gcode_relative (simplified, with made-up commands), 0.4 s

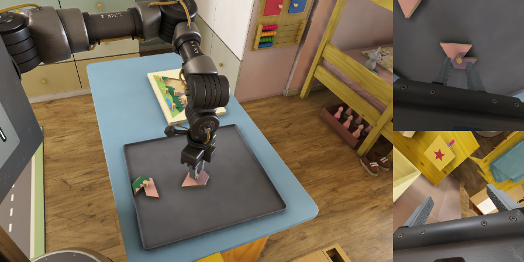R 416 -457 382, 0 0 -100, 0 100 0, 110. L 488 280 59, 0 0 -100, 43 90 0, 32. Base. Camera 493 -246 731, -2 72 -70, 99 9 6

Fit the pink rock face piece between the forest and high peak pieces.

T2 G91 G1 X0.4 Y2.2 Z0.3
